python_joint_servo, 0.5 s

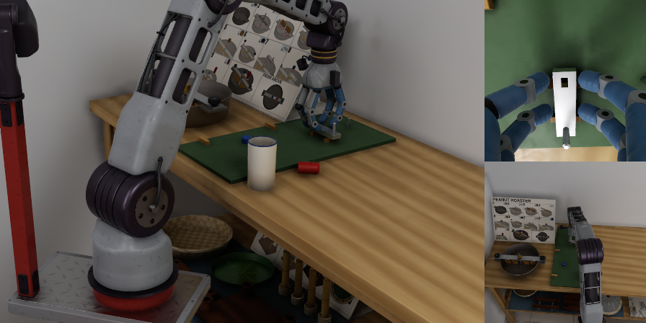R joints 29 23 90 0 66 12, 817 -273 43, 1 -1 -100, 76 -65 1, 27, tips 18 -22 145, 18 21 145, -18 21 145, -18 -21 145. Torso joints 173. Camera -901 -531 656, 89 23 -38, 26 -97 2
arm.servo_j([0.499, 0.406, 1.576, -0.004, 1.146, 0.209])
arm.gripper.move(0.027)
arm.move_thumb(0.018, -0.022, 0.145)
arm.move_index(0.018, 0.021, 0.145)
arm.move_middle(-0.018, 0.021, 0.145)
arm.move_ring(-0.018, -0.021, 0.145)
torso.move(0.173)

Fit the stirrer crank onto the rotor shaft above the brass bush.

arm.servo_j([0.499, 0.413, 1.593, -0.004, 1.121, 0.209])
arm.gripper.move(0.035)
arm.move_thumb(0.018, -0.025, 0.147)
arm.move_index(0.018, 0.024, 0.147)
arm.move_middle(-0.018, 0.025, 0.146)
arm.move_ring(-0.018, -0.025, 0.146)
